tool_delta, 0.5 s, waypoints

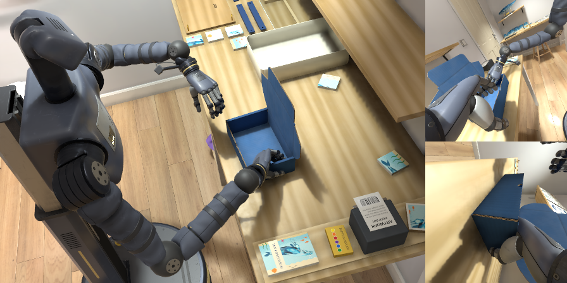R 58 1225 925, 71 67 21, -26 -2 96, 6, tips 12 33 124, 21 54 124, 4 54 125, -13 55 121, -28 53 109. L -165 1101 1099, 8 93 -35, -65 32 69, 70, tips 15 -4 124, 21 -89 125, 4 -89 125, -13 -90 122, -27 -91 109. Base. Camera 2030, -10 75 66, 99 13 0

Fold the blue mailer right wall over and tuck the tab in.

R445476565498499498494t500507498i500499500m500497499r500499499l500499500 L518540492521513471500t500499500i500500500m500500500r500500500l500500500 B500500500
